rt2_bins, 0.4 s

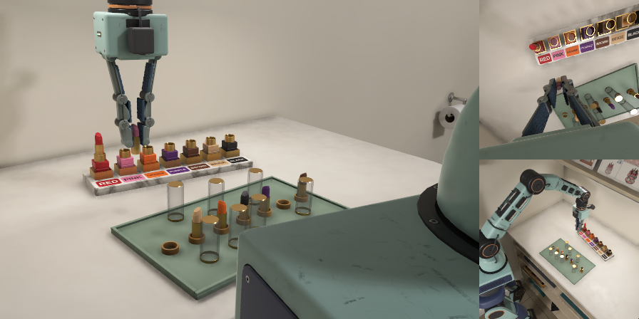R 613 90 114, -1 0 -100, 10 -99 0, 14. Camera -92 263 328, 84 -43 -34, -44 -90 4

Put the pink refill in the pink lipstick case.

0 185 127 123 128 128 128 233
